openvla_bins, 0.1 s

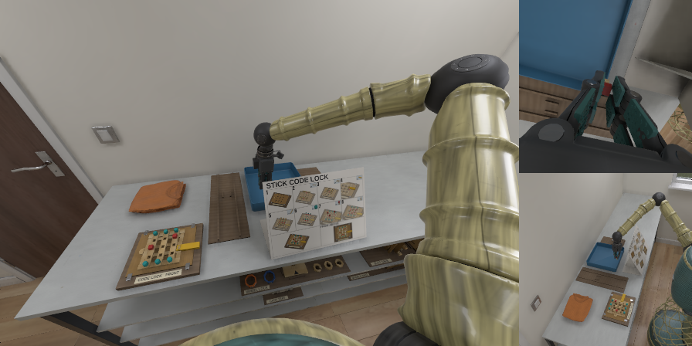R 23 46 764, 1 80 60, 19 59 -79, 14. Base. Camera 1501, 0 -80 -60

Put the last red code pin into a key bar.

112 133 121 128 128 128 1 128 128 128
